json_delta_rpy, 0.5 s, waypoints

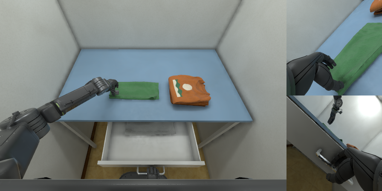R 176 -32 713, 50 1 -87, 87 0 50, 29, tips 13 18 105, 18 60 106, 3 60 105, -10 61 102, -23 63 92. L 614 177 867, 8 -2 -100, -98 17 -8, 47, tips 12 -9 105, 18 -69 105, 4 -69 105, -11 -69 102, -23 -71 92. Base. Head 0 54. Camera 125 1 1499, 58 0 -81, 0 -100 0

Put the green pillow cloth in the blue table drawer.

{"right": {"position": {"x": -0.4, "y": -0.7, "z": 65.9}, "rotation": {"roll": -0.1, "pitch": 0.5, "yaw": 0.5}, "grip": 0.37, "thumb": {"thumb_x": 0.1, "thumb_y": 0.0, "thumb_z": 0.0}, "index": {"index_x": 0.0, "index_y": -0.2, "index_z": 0.0}, "middle": {"middle_x": 0.5, "middle_y": 0.6, "middle_z": 0.7}, "ring": {"ring_x": 0.4, "ring_y": -0.3, "ring_z": -0.3}, "little": {"little_x": -0.1, "little_y": -0.1, "little_z": 0.0}}, "left": {"position": {"x": -0.2, "y": 0.3, "z": 0.2}, "thumb": {"thumb_x": 0.1, "thumb_y": 0.2, "thumb_z": 0.0}, "index": {"index_x": -0.1, "index_y": 0.4, "index_z": 0.0}, "middle": {"middle_x": 0.0, "middle_y": -0.1, "middle_z": 0.0}, "ring": {"ring_x": 0.0, "ring_y": -0.2, "ring_z": 0.0}, "little": {"little_x": 0.0, "little_y": -0.1, "little_z": 0.0}}, "base": {"forward": -0.1, "left": 0.0, "turn_left": 0.0}}
